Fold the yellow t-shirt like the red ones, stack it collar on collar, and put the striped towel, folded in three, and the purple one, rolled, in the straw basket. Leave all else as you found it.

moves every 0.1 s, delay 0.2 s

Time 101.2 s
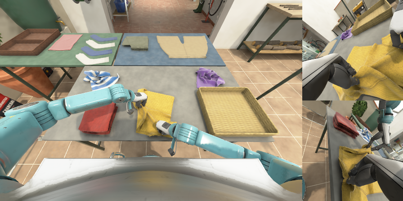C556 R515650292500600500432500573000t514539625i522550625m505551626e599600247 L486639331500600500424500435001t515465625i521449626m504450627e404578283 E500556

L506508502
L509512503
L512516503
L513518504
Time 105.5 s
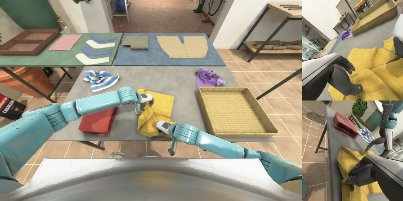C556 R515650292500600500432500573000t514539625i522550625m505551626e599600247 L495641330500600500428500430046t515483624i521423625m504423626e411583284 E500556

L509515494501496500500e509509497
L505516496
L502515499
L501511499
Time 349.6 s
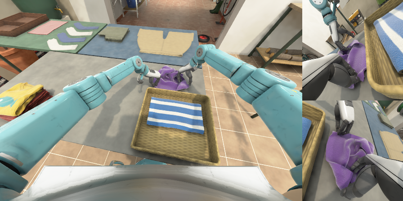C556 R556624368520595474441532574064t515507625i521586625m504587626e585559297 L507629367506600502407507464000t518461624i521451625m504454625e448566299 E500556

R502500491499510500500
R503500489499509500500
R503499488499508499500
R502497488499507499500
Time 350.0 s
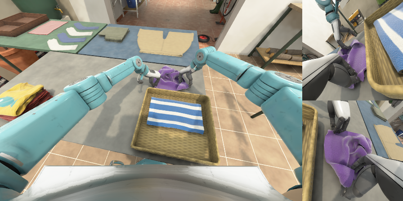C556 R557625365517594472451533581064t515507625i521586625m504587626e590559296 L507630367506600502407507464000t518461624i521451625m504454625e449566299 E500556

R502496489499506500500
R502496490499505500500
R501497491500504500500
R501498494
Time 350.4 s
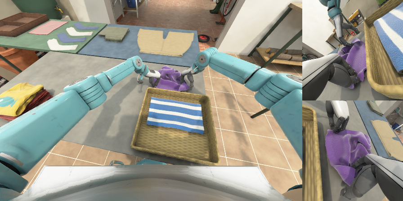C556 R558624360515594469460534585064t515507625i521586625m504587626e596558293 L507630367506600502407507464000t518461624i521451625m504454625e448566299 E500556

R501499497500501500500
R501500499499501500500
R500500500
hold
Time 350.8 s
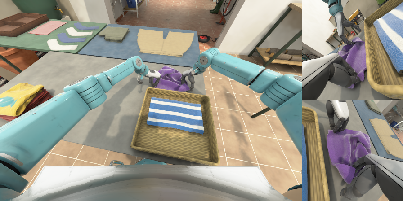C556 R558623357514594469463534586064t515507625i521586625m504587626e599558291 L507630367506600502407507464000t518461624i521451625m504454625e448566299 E500556

hold
hold
R500501500500501500500t500506500i500495500m500495500
R499501500
R499501499501501501500i500495500m500495500
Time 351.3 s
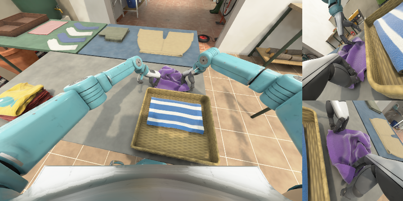C556 R558623357514594468463535586064t515507625i521586625m504587626e599558291 L507630367506600502407507464000t518461624i521451625m504454625e448566299 E500556

R499500499501502501500t500504500i500495500m500495500
Rt500504500i500495500m500495500
R499500500500502500500i500495500m500495500
R499500500t500504500i500495500m500494500
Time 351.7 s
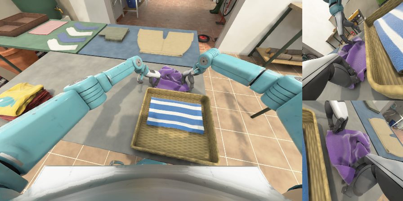C556 R558623357512594469465533587051t515513625i521580625m504580626e599558291 L507630367506600502407507464000t518461624i521451625m504454625e448566299 E500556

R499500499500502500500t500504500i500495500m500494500
R499500499t500504500i500495500m500494500
R499500499501502500500t500504500i500495500m500494500
Rt500505500i500495500m500494500
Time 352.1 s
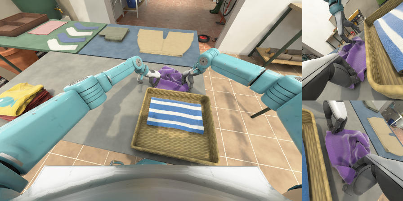C556 R557623357511594469467533588040t516518625i521573625m504573626e599558291 L507630367506600502407507464000t518461624i521451625m504454625e448566299 E500556

R499500500500502500500t500505500i500495500m500494500
R499500500500502500500t500505500i500495500m500494500
R499500500t499505500i500495500m500494500
R499500500501501500500t499505500i500495500m500494500
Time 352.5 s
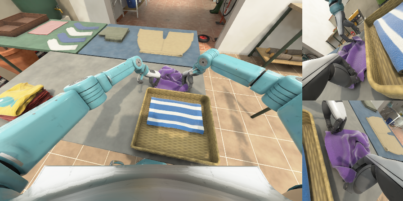C556 R557623356510594469469533589029t516523625i521567625m504566626e600558290 L507630367506600502407507464000t518461624i521451625m504454625e448566299 E500556

R499501501501502500500t500506500i500495500m500494500
R499501502500502500500t500506500i500495500m500494500
R499501503500502500500t500505500i500495500m500494500
R499501504t500506500i500495500m500494500
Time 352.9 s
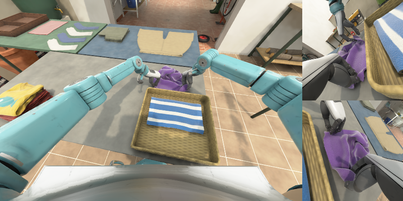C556 R556623357510595470471532590016t515529625i521562625m504559626e600559290 L507630367506600502407507464000t518461624i521451625m504454625e448566299 E500556

R499501503500502501500t500506500i500495500m500494500
R499501503t500506500i500495500m500494500
R499502503501501500500t500506500i500494500m500494500
R499501502501501500500t500507499i500494499m500495499
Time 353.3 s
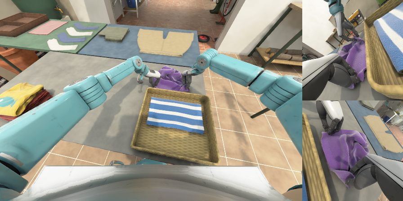C556 R556623358508595469474532591003t515535625i521556626m504552626e599559291 L507630367506600502407507464000t518461624i521450625m504454625e448566299 E500556

R500501501t500509499i500493499
Rt501512497i499493498m501495498
Rt502526490i498484493m501490494
Rt505539480i497474487m502485491
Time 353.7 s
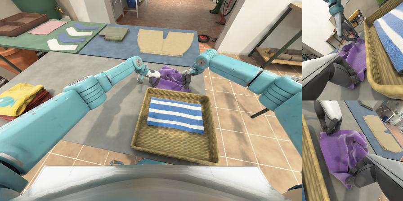C556 R556623359508595470475531592001t515536626i522554627m504550627e598559291 L507630367506600502407507464000t518461624i521450625m504454625e448566299 E500556

Rt506543477i497471485m502484490
hold
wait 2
R500497501501500500500 L499499500500499499500
R501494501502500500500 L499495501501498499500
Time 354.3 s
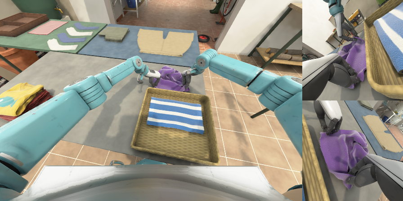C556 R556623359508595470474531592000t515537626i522553626m503548626e598559291 L507630367506600502407507464000t518461624i521450625m504454625e448566299 E500556

R502488500505500501500 L499487501501496498500
R502483500507500502500 L499479501501494497500
R503479500509500503500e518491491 L498473502502493496500e471493503
R503476501510501503500 L498470502503492495500e470490503
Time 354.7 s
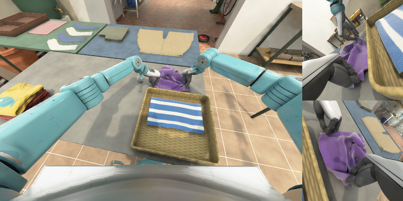C556 R556621359507596474474527593000t515537626i522553626m503548626e601558290 L507627367507600503408508461000t518461624i521451625m504453625e444566299 E500556

R503474502512501503500 L498469502503491495500
R503473502512502503500 L498468503504490494500
R504473503512502503500 L498468504505489493500
R504472504513502503500 L497469504505489493500
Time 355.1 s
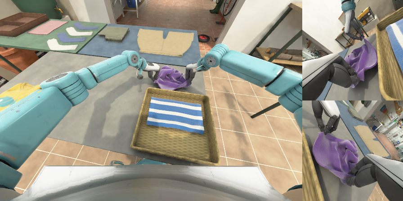C556 R557611360503599489474512596000t515537626i522553627m503548626e608555285 L506615368513599508414515451000t519461624i521451625m504453626e432563300 E500556

R503472504514503503500 L497469505505489493500
R503473503513503503500 L498469505505489493500
R503473503513503503500 L498469505505489493500
R503474503513503503500 L497470505505490494500
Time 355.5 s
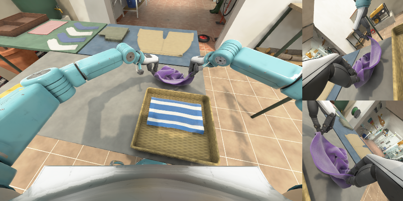C556 R559599362499600508478492597000t515538625i522554627m503548626e614553280 L505601370520596518425527440000t519461624i521451625m504453626e424559300 E500556

R503476503512502503500 L498472504505491494500
R503480503510502502500 L498476503505492495500
R502486503507502501500 L499484502503494496500
R501491502505501501500 L499491502502496498500
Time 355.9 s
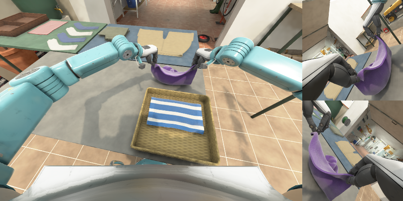C556 R560588364495596526483473595000t515538625i522554627m503548626e618552276 L505588373525593528437538432000t519461624i521451625m504453626e419558299 E500556

R500496501 L500496501501497499500
R500499500
hold
hold
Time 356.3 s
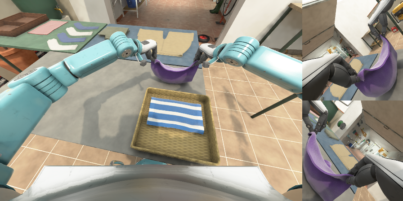C556 R560583365494594534485466593000t515538625i522554627m503548626e619552275 L504583374526591533443542429000t519461624i521451625m504453626e419558299 E500556

hold
hold
hold
hold
